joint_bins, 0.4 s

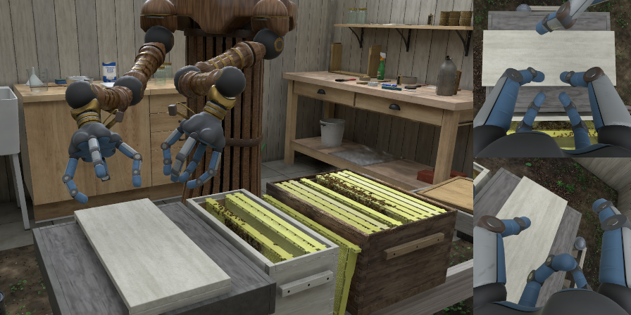R joints -8 64 -5 39 31 -66 70, 1044 40 923, 48 51 -71, 53 -82 -22, 109, tips 0 -69 179, 110 0 179, 0 59 179, 26 0 114. L joints -33 74 77 77 -40 -96 53, 907 174 927, 36 -37 -86, -7 -93 37, 51, tips 0 35 179, 35 0 179, 0 -35 179, -35 0 179. Torso joints 263. Camera 1973 601 1319, -93 -24 -28, -25 97 2

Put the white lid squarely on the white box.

129 129 124 128 131 128 129 143 128 128 128 128 128 128 128 128 128 128 128 128 128 128 128 128 128 128 128 66 128 128 128 128 128 128 128 128 128 128 128 128 123
